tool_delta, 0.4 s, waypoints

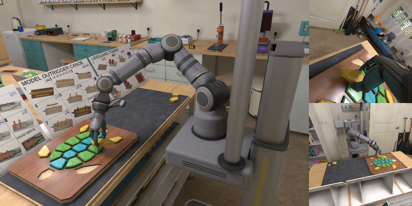R -229 506 726, 0 100 0, -33 0 -94, 21, tips 13 16 104, 13 62 106, 6 38 52. Base. Camera 589, -2 44 90, 100 4 0

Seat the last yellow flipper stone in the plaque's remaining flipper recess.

R497598513500500450485t501515497i501487497m500500501 B500500500
